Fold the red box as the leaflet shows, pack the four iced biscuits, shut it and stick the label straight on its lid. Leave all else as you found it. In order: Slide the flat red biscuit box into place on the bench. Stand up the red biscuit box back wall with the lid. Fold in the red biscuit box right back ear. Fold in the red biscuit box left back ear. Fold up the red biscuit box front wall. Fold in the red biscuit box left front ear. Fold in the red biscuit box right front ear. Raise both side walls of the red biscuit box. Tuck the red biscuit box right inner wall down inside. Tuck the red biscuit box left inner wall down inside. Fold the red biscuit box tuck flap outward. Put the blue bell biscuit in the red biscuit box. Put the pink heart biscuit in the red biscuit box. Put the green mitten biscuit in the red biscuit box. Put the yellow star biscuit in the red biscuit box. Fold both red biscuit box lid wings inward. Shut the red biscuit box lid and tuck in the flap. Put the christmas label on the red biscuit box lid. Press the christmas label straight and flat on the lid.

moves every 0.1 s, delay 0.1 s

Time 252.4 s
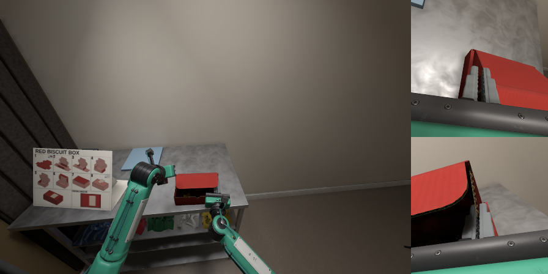C531 R514643374503496600600507497002e577659255 L459624373519571567596472503000e418649272

L522505517483504497500
L526510517483505498500
L528513517483505499500
L528514516483505499500
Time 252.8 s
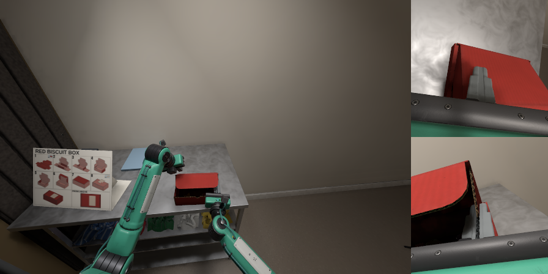C531 R514643374503496600600507497002e577659255 L469628381526586544595469504000e426640288

L525515510486505499500
L516516498492503500500
L507514490497501500500
L501508492
